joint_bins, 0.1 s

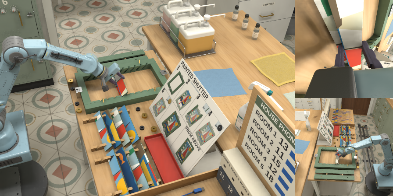R joints 10 22 9 99 -15 21 -86, 669 -31 879, 65 -2 -76, 76 -6 65, 39. Torso joints 290. Base. Camera 329 -1312 1968, 28 69 -67, 93 -36 2

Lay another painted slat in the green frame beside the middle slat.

129 127 129 132 128 124 127 0 128 128 128 128
